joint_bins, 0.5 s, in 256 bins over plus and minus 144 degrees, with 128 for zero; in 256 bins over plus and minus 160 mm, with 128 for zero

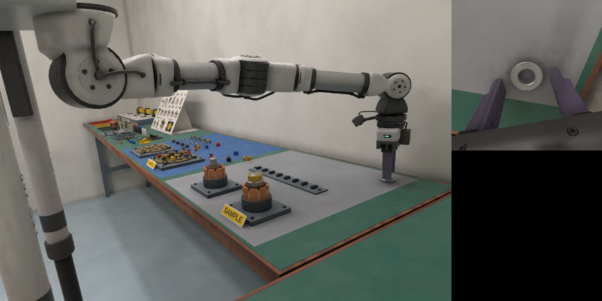R joints -16 88 102 43 83 81 -147, 929 -67 29, 0 0 -100, 86 50 0, 52. Torso joints 627. Base. Camera 224 -599 305, 40 89 -23, 90 -42 -8

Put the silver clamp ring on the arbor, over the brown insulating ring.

128 127 128 127 128 127 128 29 128 128 128 128
